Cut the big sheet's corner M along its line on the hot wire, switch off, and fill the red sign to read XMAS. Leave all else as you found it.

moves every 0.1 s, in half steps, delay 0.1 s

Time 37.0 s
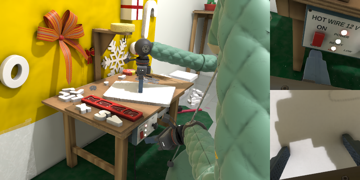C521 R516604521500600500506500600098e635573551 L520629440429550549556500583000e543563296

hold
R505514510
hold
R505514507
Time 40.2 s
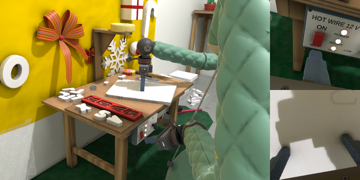C521 R519604527500600500506500600098e639571553 L520630440429550549556500583000e543563296

R511514500
R511514497
R511514497
R511514497
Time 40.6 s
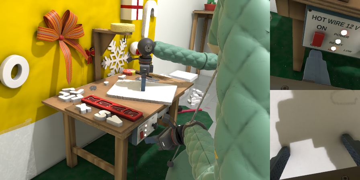C521 R519604527499600500506500600098e640571553 L520630441429550549556500583000e543563296

R513514495
R511514494
R510514493
R510514493
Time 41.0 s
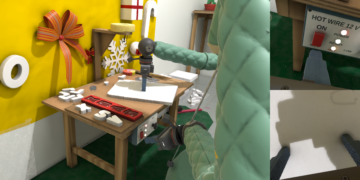C521 R520604527499600500506500600098e641571553 L520629441429550549556500583000e543563296

R508514491
R508514491
R507516490
R507516490
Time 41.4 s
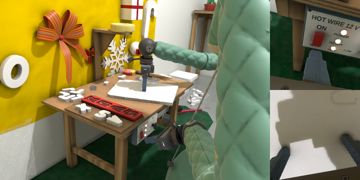C521 R521604526500600500506500600098e641571553 L520629441429550549556500583000e543563296

R507514490
R507514490
R507514490
R505516488
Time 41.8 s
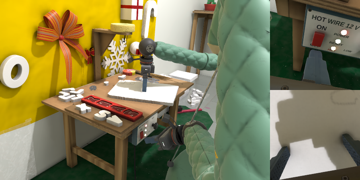C521 R521604525500600500506500600098e641571553 L520630441429550549556500583000e543563296

R505514488
R505514488
R504514490
R504514490
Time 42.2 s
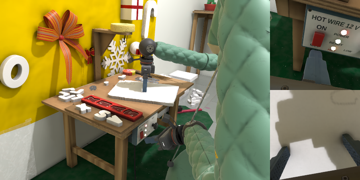C521 R521604524500600500506500600098e641572552 L520630441429550549556500583000e543563296

R504514490
R505514488
R505514488
hold
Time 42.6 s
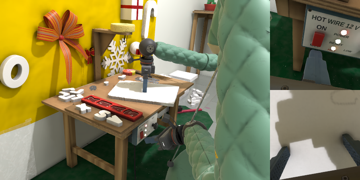C521 R522604523500600500506500600098e641572552 L520629441429550549556500583000e543563296

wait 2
R503514500
R503514503
R502514504
R502514507
hold
R503512508
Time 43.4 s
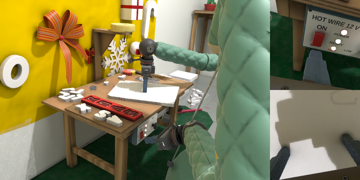C521 R522604523500600500506500600098e641572552 L520629440429550549556500583000e543563296

R504512504
R505514507
hold
R506514508
R506514508
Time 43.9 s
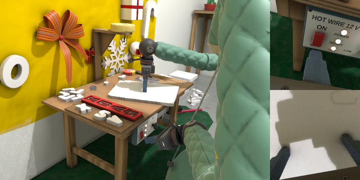C521 R521604524500600500506500600098e641572552 L520629440429550549556500583000e543563296

R506514508
R506514505
R507514507
hold
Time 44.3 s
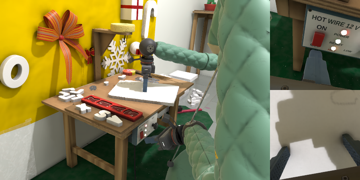C521 R522604525500600500506500600098e642571553 L520630440429550549556500583000e543563296

R509514505
R509514505
R512514505
hold
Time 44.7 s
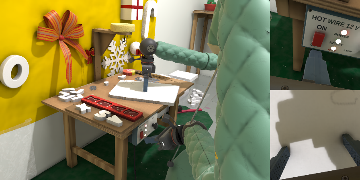C521 R522604526500600500506500600098e643571553 L520630440429550549556500583000e543563296

R510514501
R511514500
hold
R511514500
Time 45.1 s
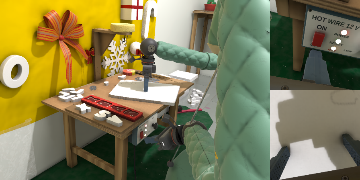C521 R523604526500600500506500600098e644571553 L520630440429550549556500583000e543563296

R511514497
R511514497
R508512497
R508514497
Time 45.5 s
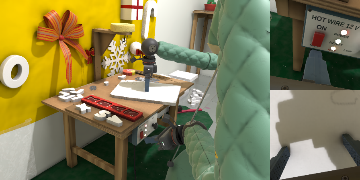C521 R524604526500600500506500600098e645571553 L520629441429550549556500583000e543563296

R510514495
R511514494
R510514493
R508514494
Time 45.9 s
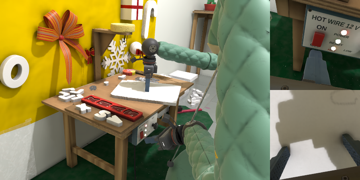C521 R525604526499600500506500600098e645571553 L520629441429550549556500583000e543563296

R508514491
hold
R508514491
R508514494
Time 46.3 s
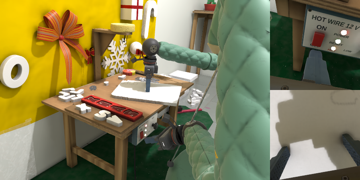C521 R525604525500600500506500600098e646571553 L520629441429550549556500583000e543563296

R508514491
R508514491
R508514491
R508514491
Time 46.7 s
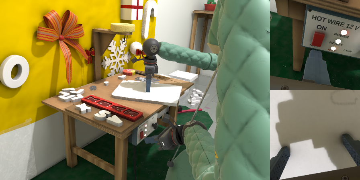C521 R526604524500600500506500600098e646571553 L520629441429550549556500583000e543563296

R507514490
R507514490
R507516490
R507514490
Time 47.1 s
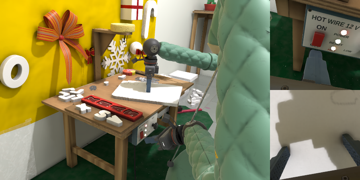C521 R526604524500600500506500600098e646571553 L520629441429550549556500583000e543563296

R508514488
hold
R508514491
hold
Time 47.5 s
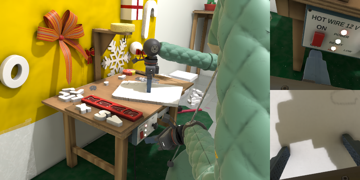C521 R527604523500600500506500600098e646571552 L520630441429550549556500583000e543563296

hold
hold
hold
R510512495
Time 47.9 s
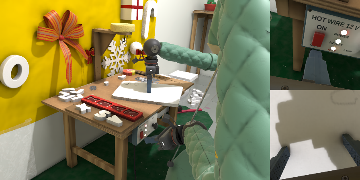C521 R527604523500600500506500600098e647571552 L520629441429550549556500583000e543563296

R511510494
R512508492
R512508490
R511508488
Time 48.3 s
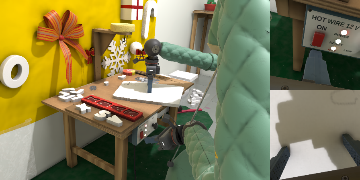C521 R528604522500600500506500600099e647571552 L520630441429550549556500583000e543563296

R505506488
R504506487
R504506487
R505506488
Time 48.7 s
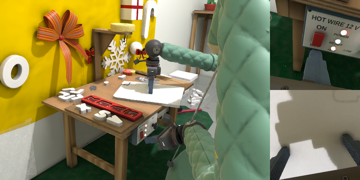C521 R529605520500600500506500600099e648572552 L520629441429550549556500583000e543563296

R507506490
R510508490
R512508490
R511506491
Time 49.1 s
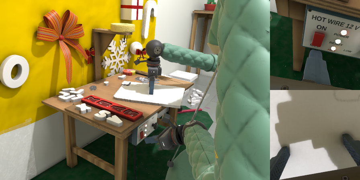C521 R530605518500600500506500600099e648572551 L520629441429550549556500583000e543563296

R512508492
R514508494
R514508494
R515506495
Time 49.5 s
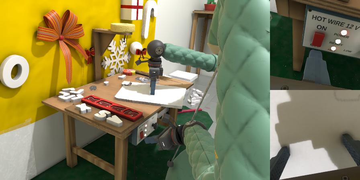C521 R531605517500600500506500600099e650572551 L520629440429550549556500583000e543563296

R515508495
R514506497
R514508497
R514508497
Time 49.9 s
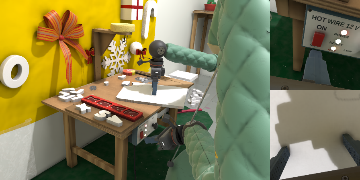C521 R533605517500600500506500600099e652572551 L520629440429550549556500583000e543563296

R514506497
R514506497
R515506495
R515508495
